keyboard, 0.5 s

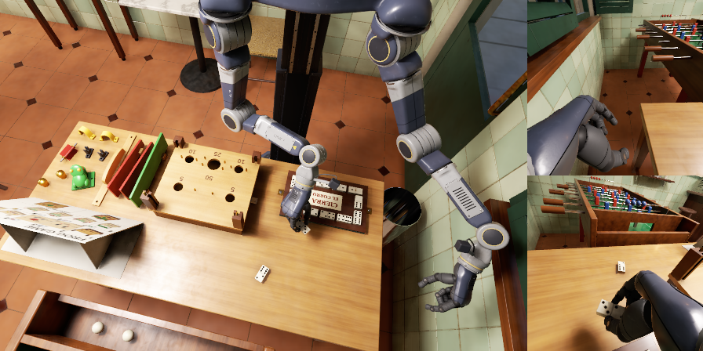R 144 929 328, 28 90 -33, -75 0 -66, 9, tips 15 31 124, 15 65 125, 7 44 64, -10 41 58, -21 40 52. L 477 897 113, -56 83 -5, -8 0 100, 26, tips 15 -18 124, 15 -76 126, 6 -43 74, -10 -41 66, -21 -39 60. Base. Camera 1789, 2 88 48, 100 -2 0

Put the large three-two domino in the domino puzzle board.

R> d20 f1 w101 i1 q19 j1 x9 middle 0 1 -1 ring 0 2 -2 little -1 2 -1 L> x1
